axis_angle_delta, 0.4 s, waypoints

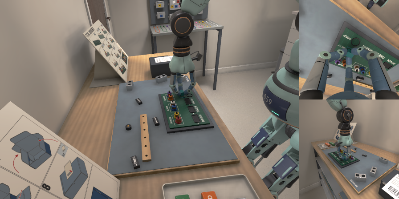R 430 -39 53, 0 0 -100, -1 100 0, 12, tips 0 -13 146, 13 7 146, -12 7 146. Base. Camera 567 591 417, -1 -85 -52, -99 7 -9

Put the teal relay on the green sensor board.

position: 0.0 0.0 -0.7; rotation: -0.07 -0.94 -0.32 0.1; gripper: 0.0; thumb: 0.0 1.0 -0.5; index: -1.5 -0.7 -0.8; middle: 1.5 -0.7 -0.9
base: 0.0 0.0 0.0
